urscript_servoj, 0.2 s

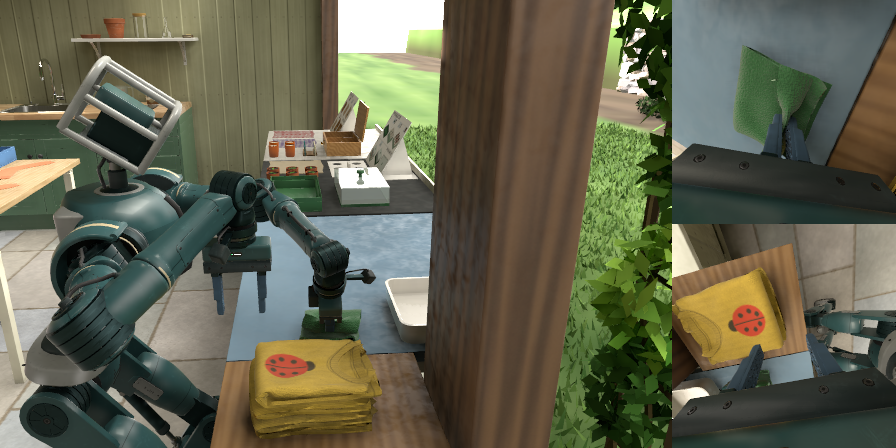R joints 120 75 -85 125 -63 112 -34, 305 -305 1003, 0 0 -100, -100 0 0, 60. L joints 99 -24 -111 44 103 -100 62, 473 -90 837, 2 39 -92, -3 -92 -39, 7. Torso joints 264. Base. Camera 403 -1181 1454, 7 94 -33, 100 -8 -1
servoj([2.0904, 1.3083, -1.4896, 2.1830, -1.0993, 1.9510, -0.5987]) # right
rq_move(116) # right
servoj([1.7305, -0.4133, -1.9364, 0.7752, 1.7964, -1.7411, 1.0901]) # left
rq_move(239) # left
set_torso([0.264])
set_base([0.000, 0.000, 0.0000])

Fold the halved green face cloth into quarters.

servoj([2.0915, 1.3076, -1.4887, 2.1813, -1.0979, 1.9524, -0.5989]) # right
servoj([1.7251, -0.4096, -1.9222, 0.7818, 1.7791, -1.7469, 1.0977]) # left
rq_move(245) # left
